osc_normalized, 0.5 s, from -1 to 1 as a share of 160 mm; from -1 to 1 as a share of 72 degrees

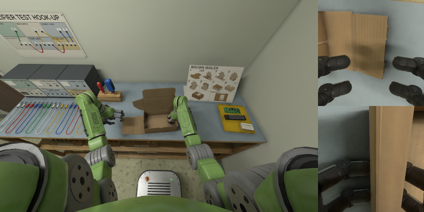R 510 -117 0, 0 3 -100, -12 99 3, 5, tips 20 -7 128, 18 15 128, -18 14 131, -18 -7 127. L 462 290 101, 4 -37 -93, -11 92 -38, 48, tips 18 32 131, 18 -32 131, -18 -32 131, -18 32 131. Base. Camera 105 2 778, 58 1 -81, 2 -100 0

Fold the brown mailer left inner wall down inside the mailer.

[-0.001, -0.002, 0.000, 0.000, 0.000, 0.000, 1.00, 0.000, 0.000, 0.000, 0.006, -0.004, -0.004, 0.006, 0.000, 0.001, 0.000, 0.000, 0.000, 0.013, -0.082, -0.253, 0.081, 0.005, 0.000, 0.24, 0.000, 0.000, 0.000, 0.000, 0.000, 0.000, 0.000, 0.000, 0.000, 0.000, 0.000, 0.000, 0.000, 0.000, 0.000]
